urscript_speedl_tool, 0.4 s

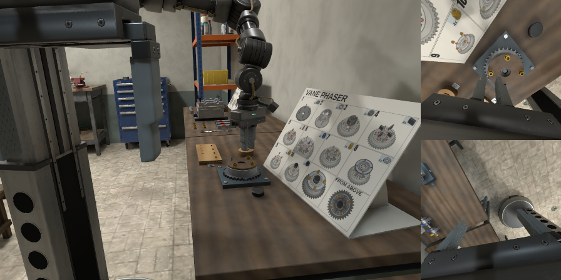R -108 56 200, 0 100 0, -99 0 10, 110. L 112 257 815, 0 100 0, -79 0 -61, 20. Base. Camera 352, -1 27 96, 100 3 0

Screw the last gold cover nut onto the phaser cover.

speedl(in_tool([0.000, 0.000, 0.000, 0.00, 0.00, 0.00]), a=5) # right
rq_move(0) # right
speedl(in_tool([-0.110, 0.045, -0.161, 0.00, 0.00, 0.00]), a=5) # left
rq_move(209) # left
set_base([0.000, 0.000, 0.000])
